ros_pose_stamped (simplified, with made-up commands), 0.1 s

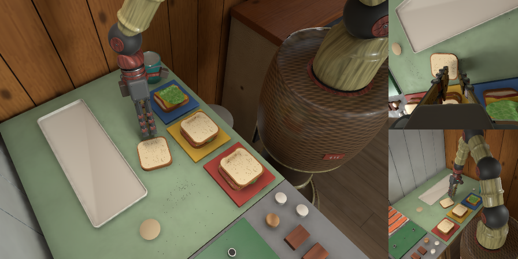R 96 -570 79, 26 8 -96, -92 -30 -27, 26. Base. Camera 616 -441 759, -59 2 -80, 4 100 0
pose: {position: {x: 0.0957, y: -0.5701, z: 0.0786}, orientation: {x: -0.801, y: 0.583, z: -0.081, w: 0.110}}
gripper: {position: 0.0257}
base: {forward: 0.0000, left: 0.0000, turn_left: 0.000}

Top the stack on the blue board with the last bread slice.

pose: {position: {x: 0.0973, y: -0.5681, z: 0.0529}, orientation: {x: -0.791, y: 0.596, z: -0.089, w: 0.108}}
base: {forward: 0.0000, left: -0.0002, turn_left: 0.000}
